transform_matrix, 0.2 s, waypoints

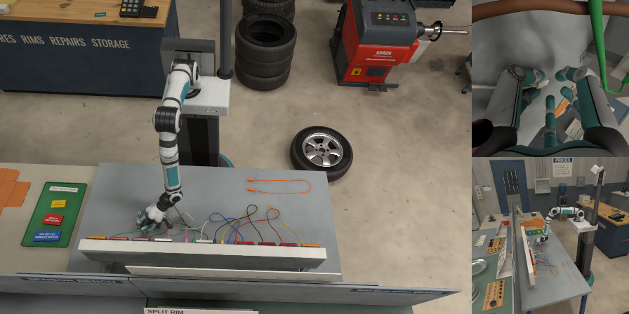R 649 -175 880, 44 -62 -65, -18 -77 62, 39, tips 0 -28 146, 26 -9 146, 16 22 146, -16 22 145, -25 -8 146. Base. Camera 1194 247 2393, -55 1 -84, -4 100 4
matrix: 0.878 -0.178 0.444 0.649 0.159 -0.767 -0.622 -0.175 0.451 0.617 -0.645 0.880; gripper: 0.039; thumb: 0.000 -0.028 0.146; index: 0.026 -0.009 0.146; middle: 0.016 0.022 0.146; ring: -0.016 0.022 0.145; little: -0.025 -0.008 0.146
base: 0.000 0.000 0.000

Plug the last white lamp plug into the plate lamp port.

matrix: 0.878 -0.177 0.444 0.649 0.160 -0.767 -0.621 -0.173 0.451 0.616 -0.646 0.876; gripper: 0.026; thumb: 0.000 -0.019 0.147; index: 0.019 -0.006 0.147; middle: 0.011 0.016 0.147; ring: -0.011 0.016 0.146; little: -0.018 -0.006 0.147
